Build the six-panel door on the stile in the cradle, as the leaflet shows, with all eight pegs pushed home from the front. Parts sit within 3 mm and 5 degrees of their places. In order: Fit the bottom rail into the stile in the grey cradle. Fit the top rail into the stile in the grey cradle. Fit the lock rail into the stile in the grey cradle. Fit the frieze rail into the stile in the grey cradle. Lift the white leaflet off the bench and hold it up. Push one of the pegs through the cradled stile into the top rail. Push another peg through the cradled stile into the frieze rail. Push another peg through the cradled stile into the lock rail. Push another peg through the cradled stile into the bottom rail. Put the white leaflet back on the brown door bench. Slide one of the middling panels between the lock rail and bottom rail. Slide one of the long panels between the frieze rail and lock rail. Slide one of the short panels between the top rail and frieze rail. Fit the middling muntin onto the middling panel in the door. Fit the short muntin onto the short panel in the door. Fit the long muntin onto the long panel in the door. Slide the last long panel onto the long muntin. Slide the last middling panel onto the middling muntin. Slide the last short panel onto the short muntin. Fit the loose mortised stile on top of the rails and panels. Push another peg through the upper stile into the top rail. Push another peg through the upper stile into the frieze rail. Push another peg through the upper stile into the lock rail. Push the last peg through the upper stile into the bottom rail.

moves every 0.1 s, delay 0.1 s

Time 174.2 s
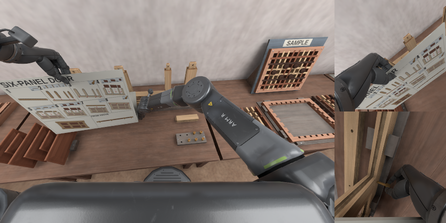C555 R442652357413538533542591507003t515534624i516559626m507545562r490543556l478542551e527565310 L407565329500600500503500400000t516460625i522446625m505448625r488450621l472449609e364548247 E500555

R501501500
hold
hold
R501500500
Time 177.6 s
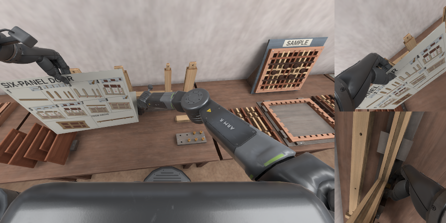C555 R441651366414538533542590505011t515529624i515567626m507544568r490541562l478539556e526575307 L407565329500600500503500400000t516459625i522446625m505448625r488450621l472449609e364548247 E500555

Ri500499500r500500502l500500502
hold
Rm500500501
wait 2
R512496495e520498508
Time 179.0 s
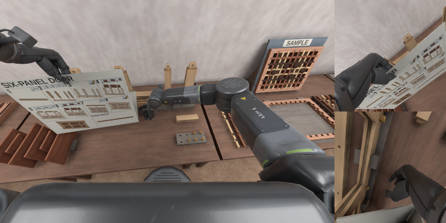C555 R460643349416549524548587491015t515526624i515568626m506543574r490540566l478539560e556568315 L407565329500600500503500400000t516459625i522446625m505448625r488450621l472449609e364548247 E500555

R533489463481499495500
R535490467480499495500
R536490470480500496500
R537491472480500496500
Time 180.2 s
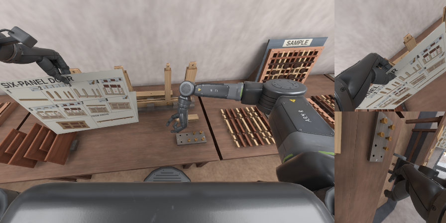C555 R506631314426563474560543433015t515526624i515568626m506543574r490540566l478539560e590565308 L407565329500600500503500400000t516459625i522446625m505448625r488450621l472449609e364548247 E500555

R539499491481501498500e514502492
R538501493481501499500e509501495
R536505494481501499500e505505496
R532511496481501499500e499511498
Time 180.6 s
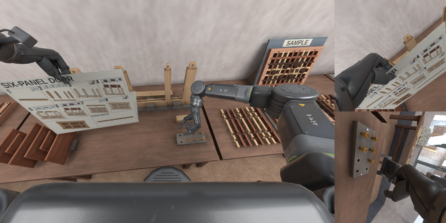C555 R522630310427555459560522423015t515526624i515568626m506543574r490540566l478539560e596566305 L407565329500600500503500400000t516459625i522446625m505448625r488450621l472449609e364548247 E500555

R526517497482501499500e493518499
R516528498487500499500
R507535499493500500500
R501526499
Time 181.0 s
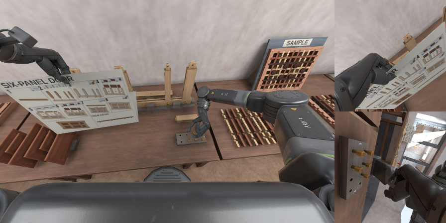C555 R532636309427545448559502419015t515526624i515568626m506543574r490540566l478539560e594573304 L407565329500600500503500400000t516459625i522446625m505448625r488450621l472449609e364548247 E500555

R500511499
hold
hold
hold
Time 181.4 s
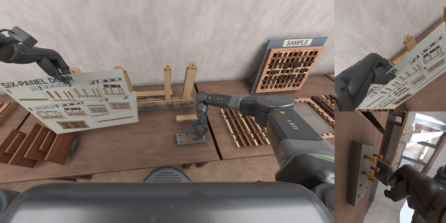C555 R533642308427544447559500419015t515526624i515568626m506543574r490540566l478539560e591577304 L407565329500600500503500400000t516459625i522446625m505448625r488450621l472449609e364548247 E500555

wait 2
R501508500499500499500
R501516501498500499500
R500523500
R500525500
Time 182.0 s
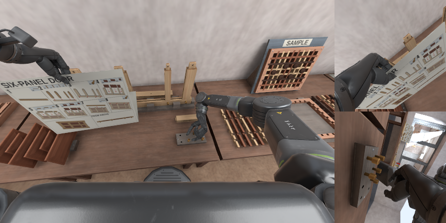C555 R533645309428544446559499419015t515526624i515568626m506543574r490540566l478539560e588579304 L407565329500600500503500400000t516459625i522446625m505448625r488450621l472449609e364548247 E500555

R501523499
R501518500
R501510500500500500500
hold
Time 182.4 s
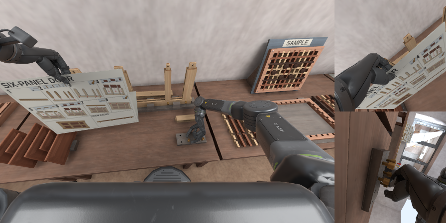C555 R533654309428543446559498419015t515526624i515568626m506543574r490540566l478539560e583585303 L407565329500600500503500400000t516459625i522446625m505448625r488450621l472449609e364548247 E500555

hold
hold
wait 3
R500501499501500501500
Rt500503500i500497500
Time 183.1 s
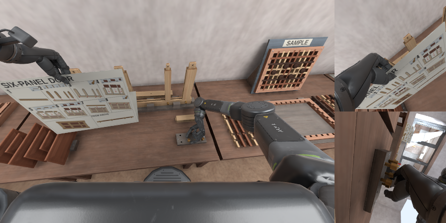C555 R533655309428543446559498419015t515526624i515568626m506543574r490540566l478539560e582585303 L407565329500600500503500400000t516459625i522446625m505448625r488450621l472449609e364548247 E500555

R501501499501499500500t500506500i500495500
Ri500494500
R500501500501500500500t500505500i500494500
Rt500504500i500494500
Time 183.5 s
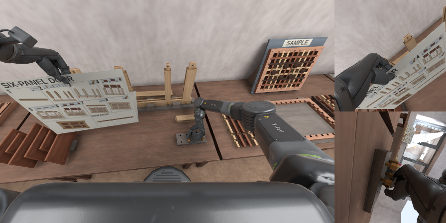C555 R533655309428544446560499420008t515530624i515564626m506543574r490540566l478539560e583585303 L407565329500600500503500400000t516459625i522446625m505448625r488450621l472449609e364548247 E500555

Rt500504500i501493500
Rt500504500i500499499
Rt500503499i501494498
Rt501506498i502489497m500500497r500500498l501500498
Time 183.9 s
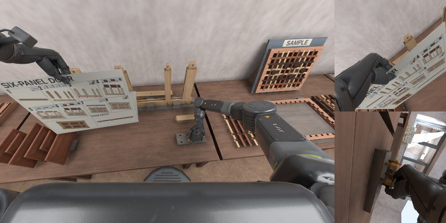C555 R533655309428544447559500420004t515534625i515561627m506543574r490540566l478539560e583585303 L407565329500600500503500400000t516459625i522446625m505448625r488450621l472449609e364548247 E500555

Rt501508497i502488497r500500497
Rm500500497r500500497l501501497
Rt501509498m500500497r500500497
Rm500500497r500500497l501500498 Li498516492m500508496r501503499
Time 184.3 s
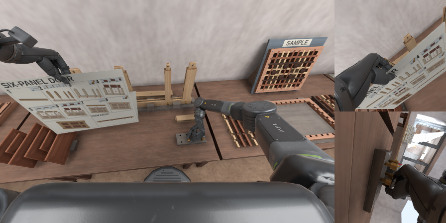C555 R533655309428544447559500419002t515534624i516559626m506544572r490540564l479539557e583585304 L407565329500600500503500400000t516459625i522446625m505448625r488450621l472449609e364548247 E500555

Rm500500497r500500497l500500498
hold
Rm500500497r500500497l500500498 Lt499474488i495513494
hold
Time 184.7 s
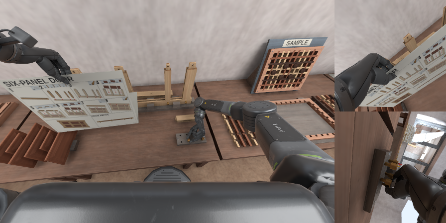C555 R533655309428544447559500419002t515535625i516560626m506544568r490540560l479540555e583585303 L407565329500600500503500400000t517460625i526447625m505449625r488450622l472448609e364548247 E500555

Rm500500497r500501497l500501498
R501499500 Li496515493
R501494500m500500497l500501498
R500487500 Li498516492
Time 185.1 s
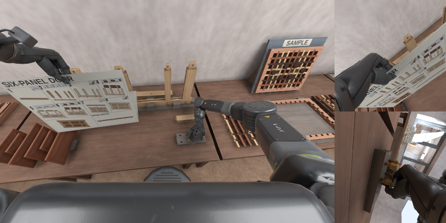C555 R533655309428544447559500419002t515535625i516560626m506544565r490541558l478540553e584585303 L407565329500600500503500400000t516460625i523446625m505448626r488450622l472449609e364548247 E500555

R500482500t500506498i501492498m500501499r500502499 Li501518491
R501476500t500504498i501494498m500500502r500501501l500500501
R501469499m500500503r500500502l501500502
R502465499501503500500m500500503r500499503l501499503e522476499 Li500516492
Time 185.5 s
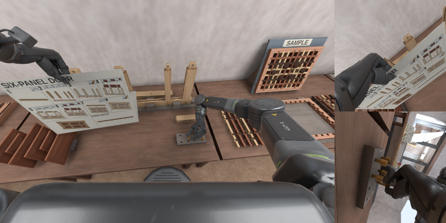C555 R533647309428544447559500419003t515534625i516559626m506544564r490542557l478541551e588580304 L407565329500600500503500400000t516460625i520447625m505449626r488450622l472449609e364548247 E500555

R502466499504508499500t501506499m500500502
R502471499507512498500t501507498 Li498514493
R502474500508515497500t501508498i501493498r499500500 Li495511495m500507497
R502476501509516496500t501509498i501492498m500500499r499501499l500501499
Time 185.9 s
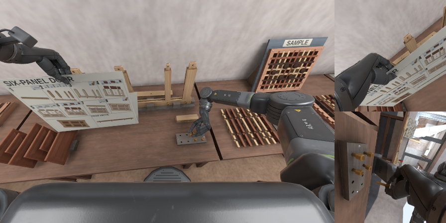C555 R533635309425547454553503415004t515533624i516559626m506544567r490541560l479540554e599570301 L407565329500600500503500400000t517460625i525448624m505449625r488450622l472449609e364548247 E500555

R502476502509516495500i501491497m500500498r500501498l500501498 Li496513494
R502478502510516495500t501509497i501490497m500500497r500501497 Li498515493
R501478503510516494500m500501498l500501498
R501477503510515493500t501508498i501491498
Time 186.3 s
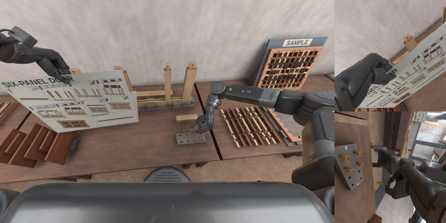C555 R533624311420558482531513406003t515534624i516559626m507544565r490542558l478541553e612562294 L407565329500600500503500400000t516460625i521446625m504449626r488450622l472449609e364548247 E500555

R500477504510514492500t501507498i501492498
R499477504510514492500t501505499i501495498m500500501r500500501l501499501
R498478505510513491500m500499502r500499502l501499502
R497478506510512490500m500499503r500499503l501499502
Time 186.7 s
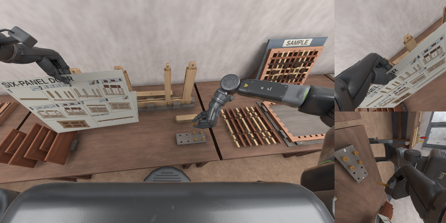C555 R533615314426567507513525404004t515534624i516559626m507545564r490543557l478542552e619554287 L407565329500600500503500400000t516460625i522446625m504449626r488450622l472449609e364548247 E500555

R496478507511511489500l500499502e501476498
R495478508511510488500
R494479509511509486500
R492479511511506485500
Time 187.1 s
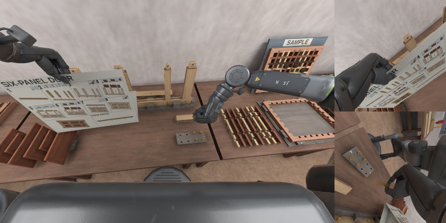C555 R532605317440574529503538408003t515533624i516559626m507544567r490541560l478540554e620544286 L407564329500600500503500400000t516460625i522446625m504449626r488450622l472449609e364548247 E500555

R491482511511503485500
R490484512512500485500
R489487512512498485500
R488490512512495486500
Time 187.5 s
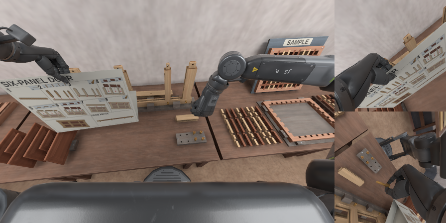C555 R529598323458579545508552415003t515533624i516559626m507544567r490541560l478540554e613534292 L407564329500600500503500400000t516460625i522446625m504449626r488450622l472449609e364548247 E500555

R487493512511492486500
R486496512511490487500
R486499512511488489500
R489501509508490492500 Lt498475489m500508496r500504498
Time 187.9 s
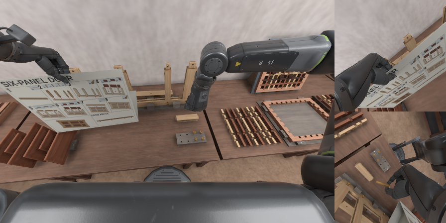C555 R525594327468578553524561425003t515533624i516559626m507544567r490541560l478540554e601526300 L407564329500600500503500400000t516460625i522446625m504449626r488450622l472449609e364548247 E500555

R495501504504495496500
hold
Li498514494m501506497r501504498
R501501499
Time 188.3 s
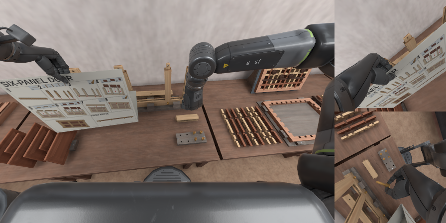C555 R521594331469576557538565434003t515533624i516559626m507544567r490541560l478540554e595524303 L407564329500600500503500400000t516460625i522447625m503449626r488450622l472449609e364548247 E500555

hold
hold
Li499515493m501507496
B500501501
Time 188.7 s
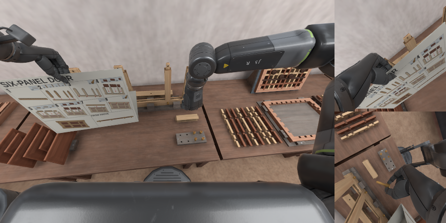C555 R521594331469576557538565434003t515533624i516559626m507544567r490541560l478540554e595524303 L407564329500600500503500400000t516460625i521446625m503449626r488450622l472449609e364548247 E500555

B504507509
Li497513494 B510519524
B517532541
B521543555
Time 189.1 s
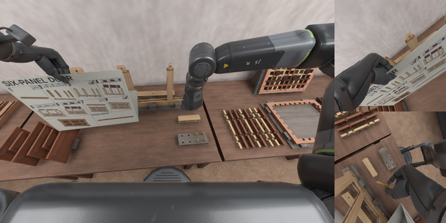C554 R520594331469576557538565434003t515533624i516559626m507544567r490541560l478540554e593524304 L406563329500600500503500400000t516460625i522447625m504448626r488450622l472448609e362548248 E500555

Li499514494m501508496 B524550562
Lt503471486i500513494m501509495r500504498l501501500 B525553566
B524551565
B521545558
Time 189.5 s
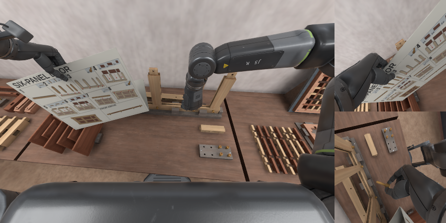C555 R520594331469576557538565434003t515533624i516559626m507544567r490541560l478540554e589524307 L407562329501600501502501400000t516459624i519446625m504448626r488449622l472448609e360548246 E500555

B518536546
B512523530
B505509513
Lt500474487i499516493
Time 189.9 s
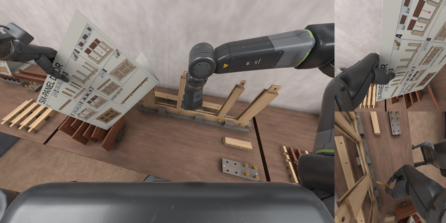C555 R521594330470576557538564434003t515533624i516559626m507544567r490541560l478540554e595524304 L407564329502600500502500400000t518458624i521446625m504447626r487448622l472447610e364548246 E500555

hold
hold
hold
hold
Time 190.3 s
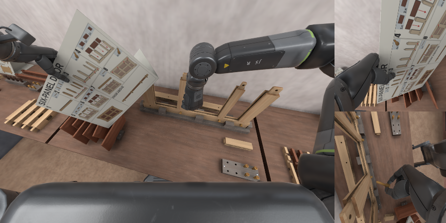C555 R521594331469576557538565434003t515533624i516559626m507544567r490541560l478540554e594524303 L407563329500600500502500400000t519457624i521445625m504447626r488449622l473449609e363548248 E500555

hold
hold
hold
hold
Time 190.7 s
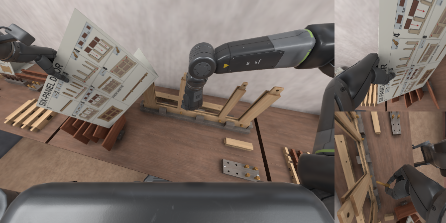C555 R521594331469576557538565434003t515533624i516559626m507544567r490541560l478540554e595524303 L407564329501600500503500400000t519457624i521445625m504447626r488450622l473449609e364548247 E500555

hold
L500499500t498475488i499517493m500510495r500502499l500501500
L501499499
hold
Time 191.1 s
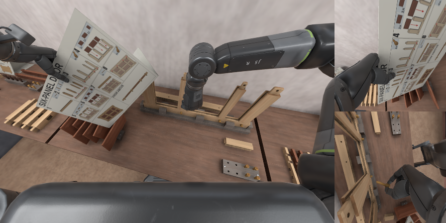C555 R521594331469576557538565434003t515533624i516559626m507544567r490541560l478540554e595524303 L407564329501600500503500400000t519457624i520445625m504447626r487450621l473449609e364548247 E500555

hold
hold
hold
hold
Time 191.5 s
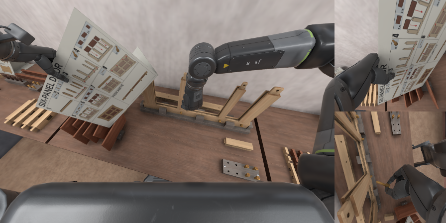C555 R521594331469576557538565434003t515533624i516559626m507544567r490541560l478540554e595524303 L407564329501600500503500400000t518457624i519445625m503448626r487450621l473449609e364548247 E500555

R499501500501499500500
R494503504504494497500 L498501498
R488505508508488494500 L497501497
R484508510510485493500 L497501497i501518492m502510494r501501500l500501500
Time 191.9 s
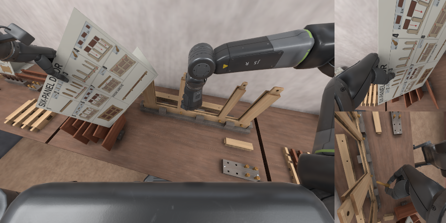C555 R520594331468575558541566437003t515533624i516559626m507544567r490541560l478540554e593524303 L406564329501600500503500400000t518457624i519445625m503448626r487450621l473449609e363548247 E500555

R482511510511484494500
R481514511510483495500
R480517511510483496500 L502500499500500501500t494473487i493516493m501508496r500503499
R477522512510483497500
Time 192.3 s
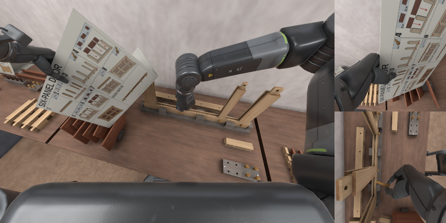C555 R512598336462570561559569458003t515533624i516559626m507544567r490541560l478540554e585524308 L406564328501600500503500400000t522459624i528446625m504450625r488451621l473450609e364548246 E500555

R473527513510483498500 L501501500i494517492l500501500
R469533513506488499500t501507498m500500501
R466539513503494500500t501508498i501493499e463524514
R464542513t501509497i501492498m500500499r500500499l501501499
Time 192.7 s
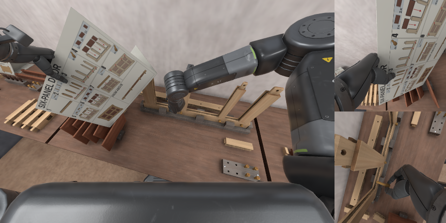C555 R500609341451564559568571480003t515533624i516559626m507544567r490541560l478540554e574530313 L406564328500600500503500400000t518458624i516446625m504449626r488451621l473451609e364548246 E500555

R466541511i501491497m500500498r500501498 L500500499
R479527506t500509497i501490496m500500497l500501498
Rr500501498
R501501500i502491497m500501498r500501498l500501498 Lt496474487r501503499
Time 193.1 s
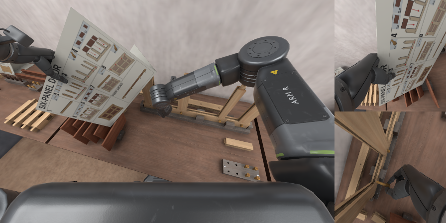C555 R487624345450563559568571482003t515534624i516559626m507544566r490542558l479541553e560541316 L406564328501600500503500400000t518458624i516446625m504449626r488452621l473451609e364548246 E500555

Rt501506498i501493498l500500499
Rt501505499i501495499m500500501r500499501l501500501
Rm500499502r500499502l501499502
Rm500499503r500499503l501499502
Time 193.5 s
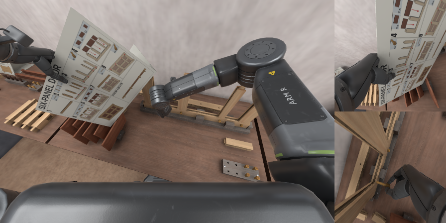C555 R487624346450563559568571482003t515534624i516559626m507545564r490543557l478542551e559542317 L406564328501600500503500400000t518458624i516446625m504449625r488452621l473451609e364548246 E500555

Rl500499502 Lt495475487r500502499
R494510502
R481528506
R470542508e470543500
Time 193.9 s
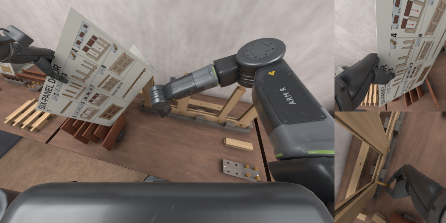C555 R486625346450563559568571482003t515534624i516560626m507544567r490542560l478540554e559543317 L406564328501600500503500400000t518458624i516446625m504449625r488452621l473451609e363548246 E500555

R466547508e471556496 Lt494475488i503518492
R475537506e479547494
R488520502t501507498i501492498e488524496
Rt501508498m500500499r500500499l500501499e497506499 Lt492474487i497516492m501507496
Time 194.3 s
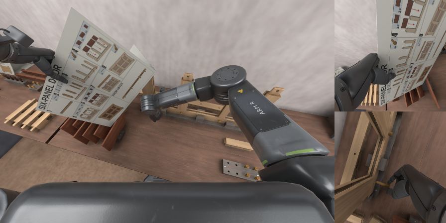C555 R474642349450564559568571481003t515534624i516560626m507544567r490542560l478540555e547561315 L406564328500600500503500400000t519458624i522446625m504449625r488453621l473451609e364548246 E500555

Rt501505499i501494499
Rm499500500l501500500
Ri500494498m500500501r500500501 Li501518492
hold
